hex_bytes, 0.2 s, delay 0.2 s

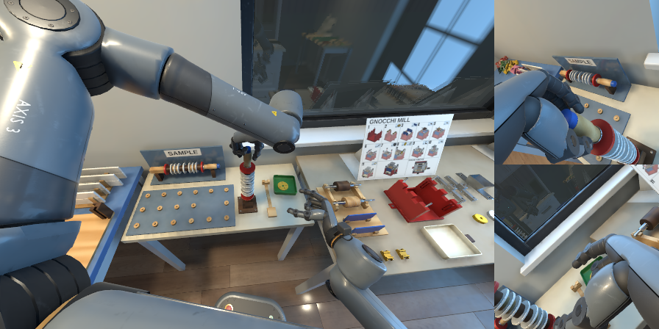R 170 486 282, -77 33 55, 61 13 78, 50, tips 16 1 123, 28 91 125, 6 44 74, -13 40 66. L 2 383 403, 0 100 1, 88 0 -47, 33, tips 17 -22 124, 26 -72 124, 6 -71 125, -13 -40 67. Head 8 47. Camera 715, 0 73 68, 100 0 0

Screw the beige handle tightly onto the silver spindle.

8008007FF8008008007A88008008008008008008008008008008008008018018008018018F1CC48017F68017FD82B800800837800800800800800800
